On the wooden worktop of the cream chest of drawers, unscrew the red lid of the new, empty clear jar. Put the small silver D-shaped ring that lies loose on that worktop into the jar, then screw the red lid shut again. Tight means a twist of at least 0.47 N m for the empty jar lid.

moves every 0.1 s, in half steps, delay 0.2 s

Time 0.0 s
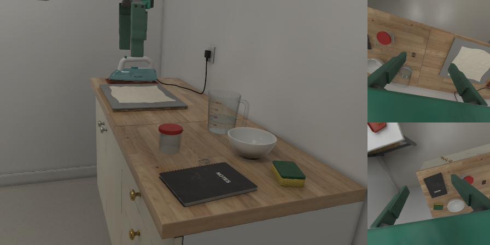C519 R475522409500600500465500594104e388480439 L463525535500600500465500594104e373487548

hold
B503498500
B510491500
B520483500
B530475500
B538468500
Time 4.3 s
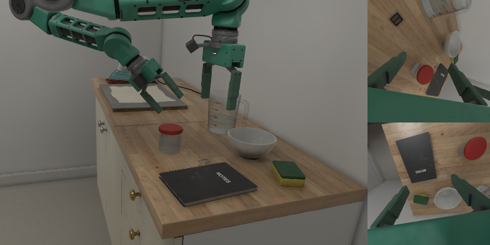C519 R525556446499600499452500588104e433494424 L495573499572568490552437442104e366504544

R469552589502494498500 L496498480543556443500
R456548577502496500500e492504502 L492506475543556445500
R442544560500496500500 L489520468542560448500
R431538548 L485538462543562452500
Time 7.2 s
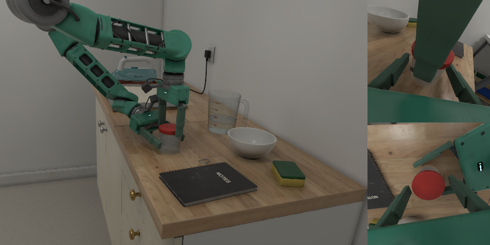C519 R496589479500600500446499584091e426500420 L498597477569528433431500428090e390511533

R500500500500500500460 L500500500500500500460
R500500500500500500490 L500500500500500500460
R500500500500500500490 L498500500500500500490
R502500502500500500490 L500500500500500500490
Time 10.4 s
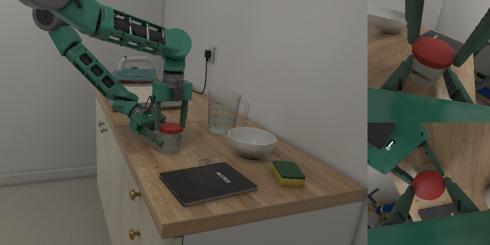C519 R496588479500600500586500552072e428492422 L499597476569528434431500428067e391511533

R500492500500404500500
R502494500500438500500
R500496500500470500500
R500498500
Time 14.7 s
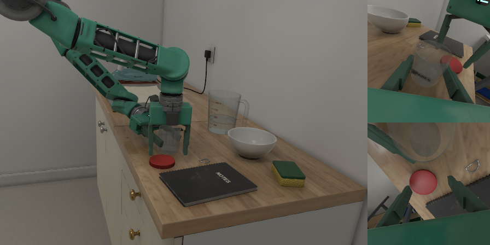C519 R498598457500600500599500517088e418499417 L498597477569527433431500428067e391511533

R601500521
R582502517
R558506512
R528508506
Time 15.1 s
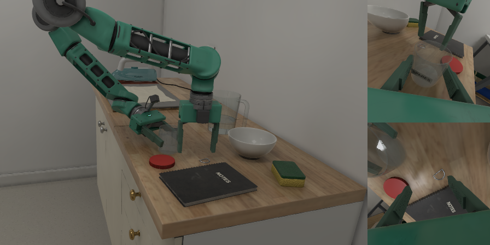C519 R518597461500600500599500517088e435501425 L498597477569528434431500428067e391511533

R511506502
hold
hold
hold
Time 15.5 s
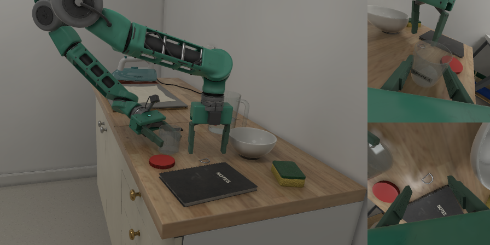C519 R524598462500600500599500517088e443500429 L498597477569528433431500428067e391511533

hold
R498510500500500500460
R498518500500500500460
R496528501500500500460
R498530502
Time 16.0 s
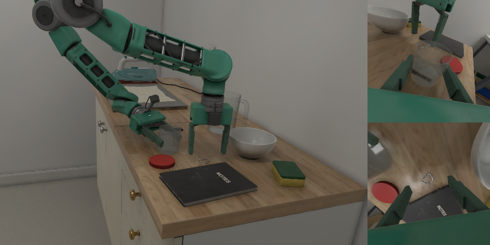C519 R524599462500600500599500517088e443500429 L498597477569528433431500428067e391511533

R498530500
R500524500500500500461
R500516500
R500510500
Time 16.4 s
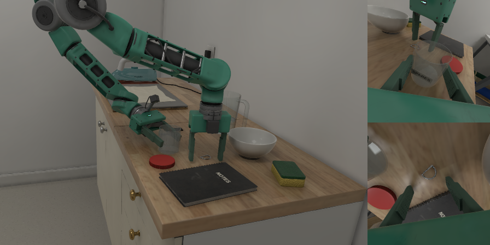C519 R524605463500600500599500517074e444501429 L498597477569528433431500428067e391511533

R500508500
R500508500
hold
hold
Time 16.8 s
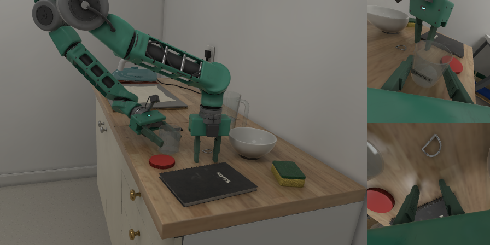C519 R524607462500600500599500517046e445502430 L498597477569528433431500428067e391511533

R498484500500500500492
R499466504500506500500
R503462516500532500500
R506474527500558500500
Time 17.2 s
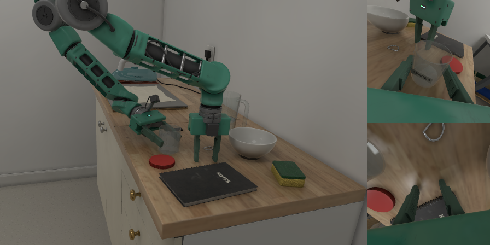C519 R523605463500600500599500516046e445502430 L498597477569528433431500428067e391511533

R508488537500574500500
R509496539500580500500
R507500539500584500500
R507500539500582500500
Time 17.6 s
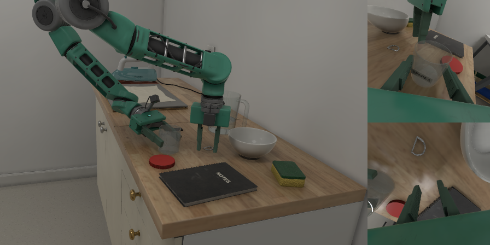C519 R525601468500600500597500476038e445501430 L498597477569528433431500428067e391511533

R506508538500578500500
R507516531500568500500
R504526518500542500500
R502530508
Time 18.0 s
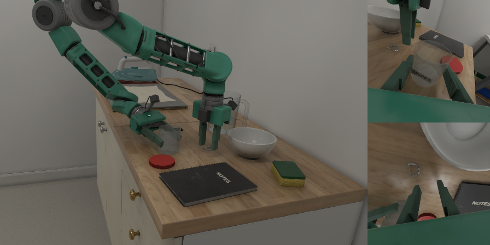C519 R526602476500600500569500428038e449501434 L498597477569528434431500428067e391511533

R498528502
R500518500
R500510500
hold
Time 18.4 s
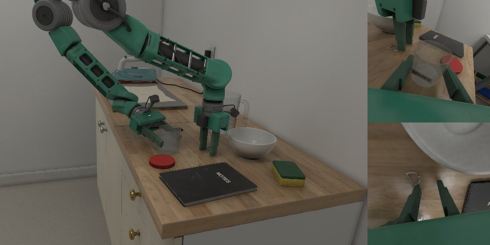C519 R527607478500600500560500420037e453501436 L498597477569528433431500428067e391511533

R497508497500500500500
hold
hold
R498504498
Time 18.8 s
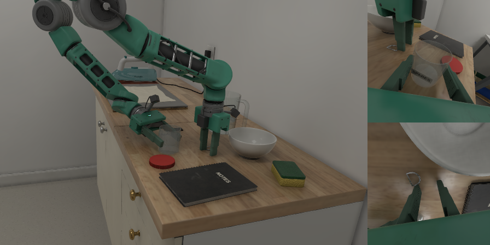C519 R527607478500600501560501420037e453501436 L499597477569527433431500428067e391511533

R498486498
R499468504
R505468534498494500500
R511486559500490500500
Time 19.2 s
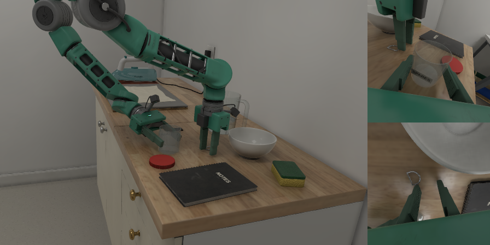C519 R526605478500600501560501420038e452502436 L499597477569528433431500428067e391511533

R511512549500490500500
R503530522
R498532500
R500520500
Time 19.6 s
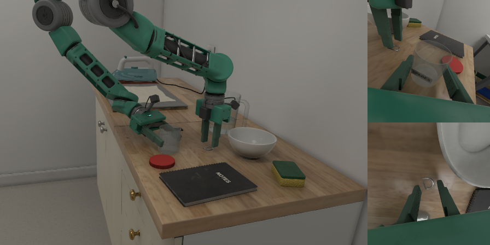C519 R528604487500600500564500423038e456500440 L499597477569528434431500428067e391511533

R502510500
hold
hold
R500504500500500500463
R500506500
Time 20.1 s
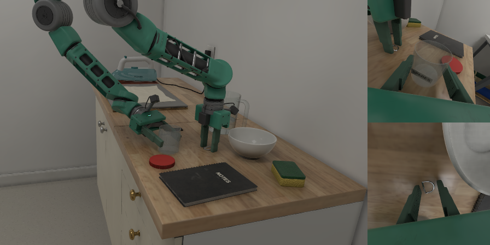C519 R528608487500600500564500423037e458499442 L498597477569528433431500428067e391511533

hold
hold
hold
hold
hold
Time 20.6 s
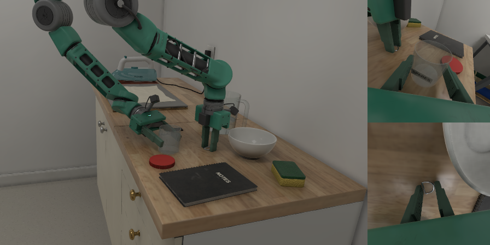C519 R528608487500600500564500423024e458499442 L499597477569527433431500428067e391511533

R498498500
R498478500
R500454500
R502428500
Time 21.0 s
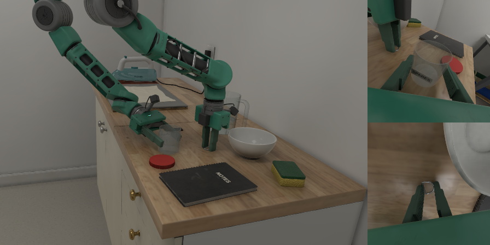C519 R528608487499600500564500423023e458499442 L498597477569528433431500428067e391511533

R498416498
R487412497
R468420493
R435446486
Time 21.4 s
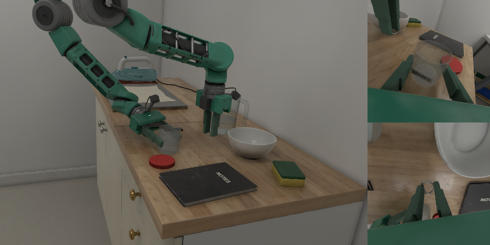C519 R528593486500600500564500423023e453500438 L498597477569528433431500428067e391511533

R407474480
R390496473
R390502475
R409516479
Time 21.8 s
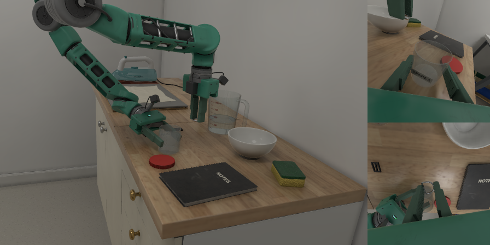C519 R514583483500600500564500423023e440500431 L498597477569527433431500428067e391511533

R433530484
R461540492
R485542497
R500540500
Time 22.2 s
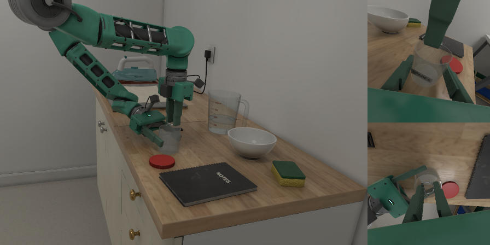C519 R497587479500600500564500423023e427501421 L498597477569528433431500428067e391511533

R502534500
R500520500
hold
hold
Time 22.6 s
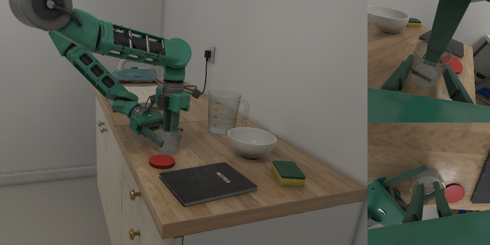C519 R496595479499600500564500423023e427502421 L498597477569528433431500428067e391511533

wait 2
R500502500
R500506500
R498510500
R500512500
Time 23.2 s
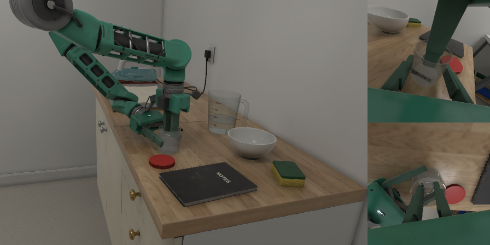C519 R496595479500600500564500423023e427503421 L498597477569528433431500428067e391511533

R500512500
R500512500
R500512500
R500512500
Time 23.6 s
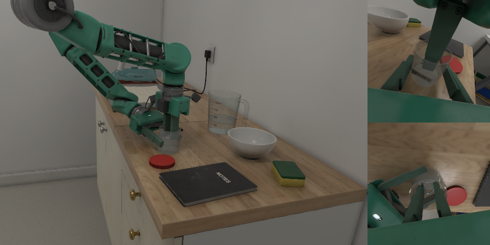C519 R496598479500600500564500423023e428503422 L498597477569528433431500428067e391511533

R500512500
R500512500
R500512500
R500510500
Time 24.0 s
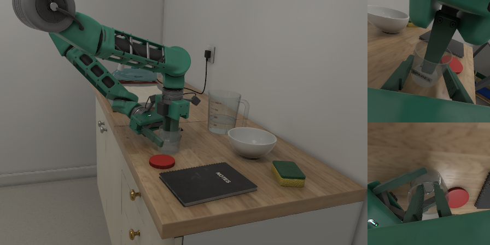C519 R496600479499600500564500423023e428503422 L498597477569528433431500428067e391511533

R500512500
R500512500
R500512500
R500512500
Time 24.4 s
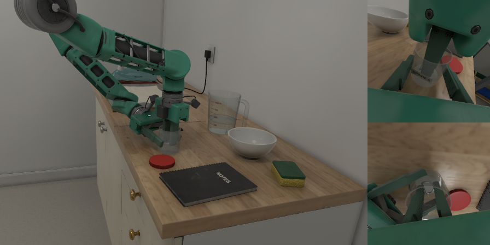C519 R496603479500600500564500423023e429504423 L498597477569528433431500428067e391511533

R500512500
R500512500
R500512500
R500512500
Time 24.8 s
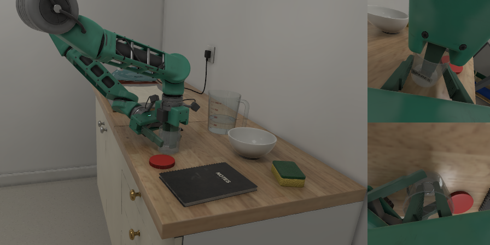C519 R496605479500600500564500423023e430504423 L498597477569528433431500428067e391511533

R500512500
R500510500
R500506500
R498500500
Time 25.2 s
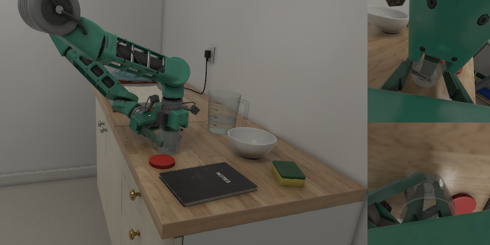C519 R496607479500600500564500423023e430505424 L498597477569528433431500428067e391511533

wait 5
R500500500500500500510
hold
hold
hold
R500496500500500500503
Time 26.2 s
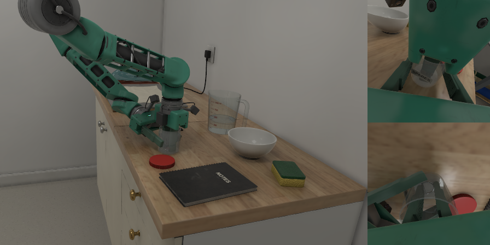C519 R496607479500600500564500423023e430505424 L498597477569528433431500428067e391511533

R500492500
R500482500500500500497
R500466502
R500448502500500500495
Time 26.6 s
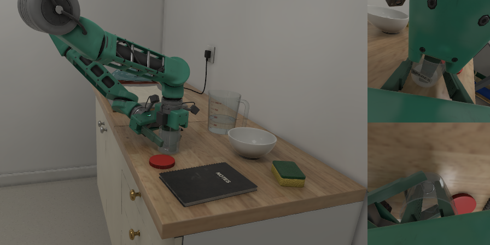C519 R496607479500600500564500423029e430505424 L498597477569527433431500428067e391511533

R499430504
R499416506
R499410506 L499526506505496505490
R498418502 L502514500505498503490
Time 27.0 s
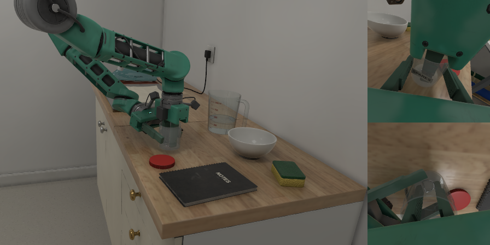C519 R496601479500600499564500423027e428504422 L499594476569525432430500429068e390511533

R500444498 L504500499502500500490
R500460500
R500480500 L498500500500500500500
hold
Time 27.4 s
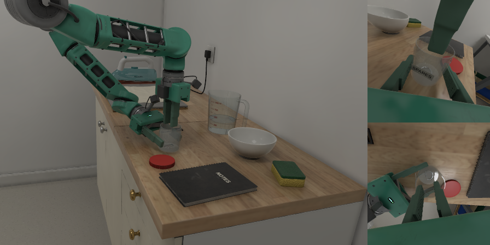C519 R496586479500600500564500423024e425501420 L499597477569527433431500428067e391511533

hold
hold
hold
hold
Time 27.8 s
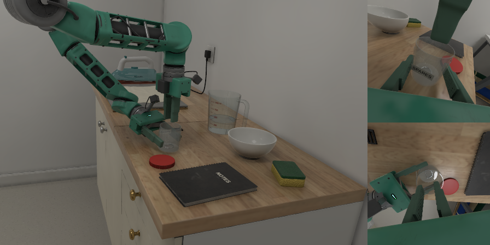C519 R496583479500600500564500423024e425501420 L498597477569527433431500428067e391511533

R500500500500500500540
R500500500500500500540
R500500500500500500540
R500500500500500500540
R500500500500500500540
R500500500500500500540
R500500500500500500540
R500500500500500500540
R500500500500500500536
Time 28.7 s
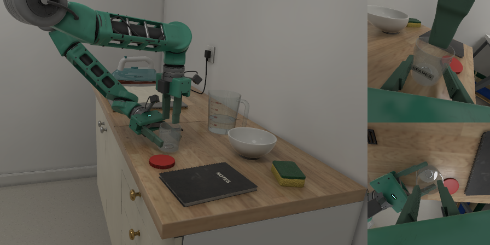C519 R496583479500600500564500423043e425501420 L498597477569527433431500428067e391511533

hold
hold
hold
hold
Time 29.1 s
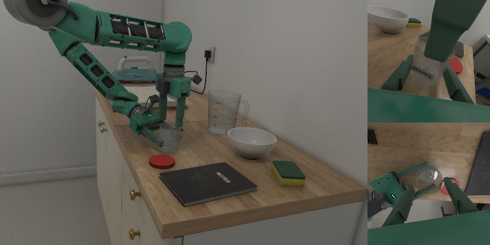C519 R496583479500600500564500423075e425501420 L498597477569527433431500428067e391511533

hold
R500500498500496500500
R497500486500484500500
R495500468502470500500
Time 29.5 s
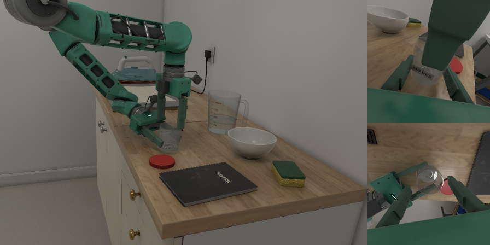C519 R496583479500600500564500423088e425501420 L498597477569527433431500428067e391511533

R491500449502452500500 L500500500
R488502435500436500500
R486502429500428500500
R486510429500426498500
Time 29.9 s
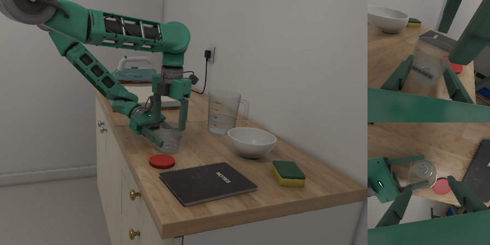C519 R495583472500600501582500442088e421500417 L498597477569527433431500428067e391511533

R488530435500432498500
R490554447498446500500
R495570470498468500500
R500572490
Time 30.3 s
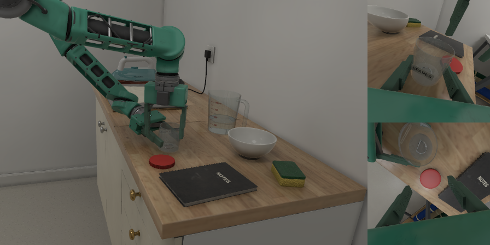C519 R492587458500600501599500487088e413498414 L498597477569527433431500428067e391511533

R500562498
R500548500
R500534500
R500526500
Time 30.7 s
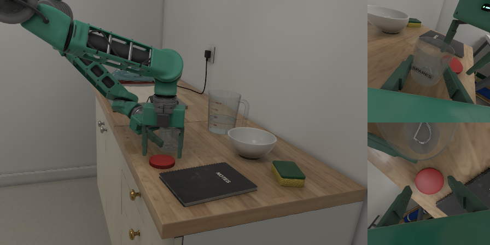C519 R492601456500600500600500496088e414500415 L498597477569527434431500428067e391511533

R500514500
hold
hold
R500500500
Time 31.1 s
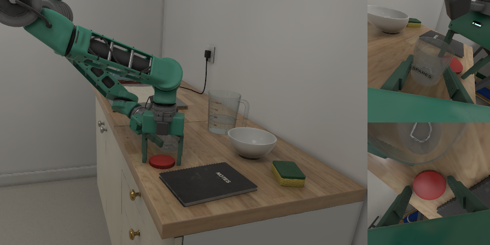C519 R492605456500600500600500496088e416501416 L498597477569527433431500428067e391511533

R500500500500500500460
R500500500500500500460
R500500500500500500460
hold
R500500500500500500460
R500500500500500500460
R500500500500500500490
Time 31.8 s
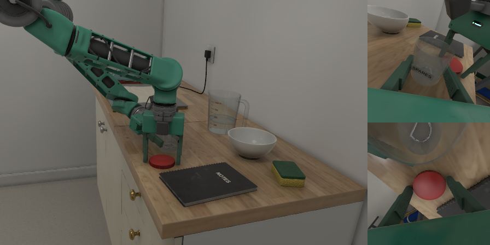C519 R492605456500600500600500496079e416501416 L498597477569527433431500428067e391511533

R500500500500500500490
R500500500500500500490
hold
hold
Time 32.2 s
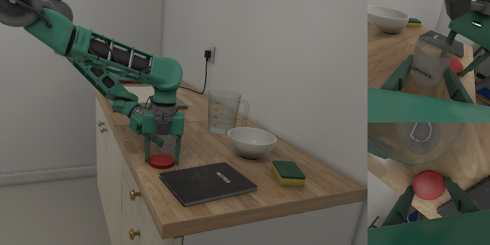C519 R492605456500600500600500496073e416501416 L498597477569527433431500428067e391511533

R500488500
R500468500
R500442500
R500424500
